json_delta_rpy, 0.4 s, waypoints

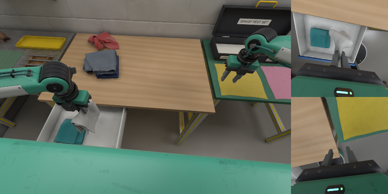R 587 -356 931, 1 1 -100, -8 -100 -1, 44. L 363 290 927, 0 1 -100, 0 -100 -1, 10. Base. Head 5 57. Camera 124 6 1438, 54 5 -84, 9 -100 0

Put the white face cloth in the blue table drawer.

{"right": {"position": {"x": 0.1, "y": 0.0, "z": -0.1}}, "left": {"position": {"x": -13.0, "y": 9.8, "z": -9.3}, "rotation": {"roll": -0.1, "pitch": 0.0, "yaw": 0.0}, "grip": 0.04}, "base": {"forward": -0.2, "left": -0.1, "turn_left": 0.0}}
